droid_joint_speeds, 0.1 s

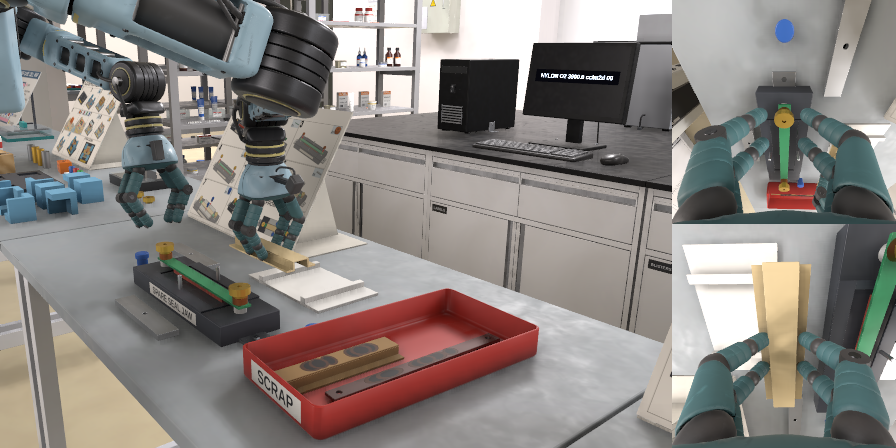R joints 67 17 -91 82 -112 79 68, 464 -23 929, 2 0 -100, -100 0 -2, 28, tips 19 -21 130, 19 23 131, -19 23 131, -19 -25 131. L joints 73 57 -100 125 -109 64 69, 353 139 959, 0 -20 -98, 100 -1 0, 34, tips 19 25 131, 19 -25 131, -19 -25 131, -19 24 131. Torso joints 831. Base. Camera -53 -843 1232, 60 75 -27, 78 -62 0

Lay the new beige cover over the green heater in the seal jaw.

[-0.09, 0.09, -0.11, 0.74, -0.19, 0.15, 0.65, 0.88, 0.000, 0.000, 0.000, 0.000, 0.000, 0.000, 0.000, 0.000, 0.000, 0.000, 0.000, 0.000, 0.00, 0.00, 0.00, 0.00, 0.00, 0.00, 0.00, 0.70, 0.000, 0.000, 0.000, 0.000, 0.000, 0.000, 0.000, 0.000, 0.000, 0.000, 0.000, 0.000, 0.000, 0.000, 0.000, 0.00]
